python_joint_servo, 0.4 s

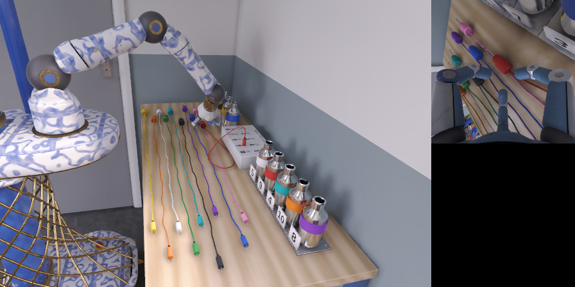R joints -15 62 -7 81 66 53 52, 588 263 44, -2 66 -75, 0 -75 -66, 44, tips 0 -30 133, 26 15 133, -26 15 132. Torso joints 556. Base. Camera 316 -892 559, 25 85 -47, 97 -25 6
arm.servo_j([-0.264, 1.075, -0.129, 1.407, 1.152, 0.923, 0.912])
arm.gripper.move(0.044)
arm.move_thumb(0.000, -0.030, 0.133)
arm.move_index(0.026, 0.015, 0.133)
arm.move_middle(-0.026, 0.015, 0.132)
torso.move(0.556)
base.move(0.000, 0.000, 0.000)

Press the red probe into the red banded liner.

arm.servo_j([-0.268, 1.081, -0.126, 1.400, 1.156, 0.914, 0.913])
arm.move_index(0.025, 0.015, 0.132)
